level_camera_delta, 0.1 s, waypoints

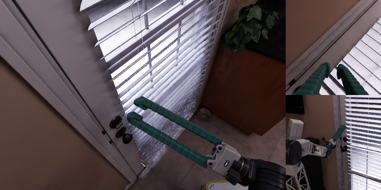R -61 452 271, -85 -19 50, 50 -60 62, 26. Camera 1630, -8 80 59, 99 10 0

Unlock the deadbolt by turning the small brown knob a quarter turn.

R493529494513500486500
